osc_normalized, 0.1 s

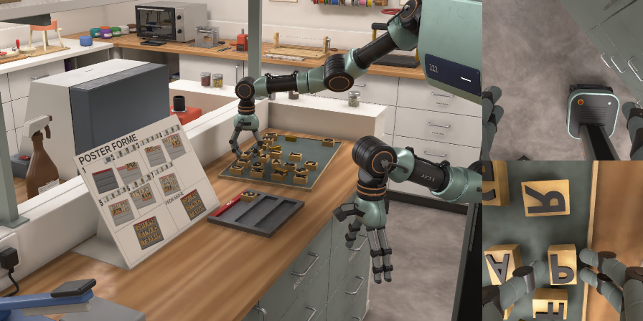R 481 -610 33, 0 0 -100, 82 -58 0, 37, tips 0 -28 146, 12 26 147, -12 26 147. L 497 281 107, 0 0 -100, 0 -100 0, 126, tips 0 75 145, 12 -74 147, -12 -74 147. Base. Camera 1085 1268 760, -28 -89 -36, -95 30 0

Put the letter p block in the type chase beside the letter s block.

[0.000, 0.000, 0.000, 0.000, 0.000, 0.000, 0.49, 0.000, 0.032, 0.000, 0.000, -0.032, 0.000, 0.000, -0.032, 0.000, 0.000, 0.000, 0.000, 0.000, 0.000, 0.000, -1.00, 0.000, 0.000, 0.000, 0.000, 0.000, 0.000, 0.000, 0.000, 0.000, 0.000, 0.000, 0.000]
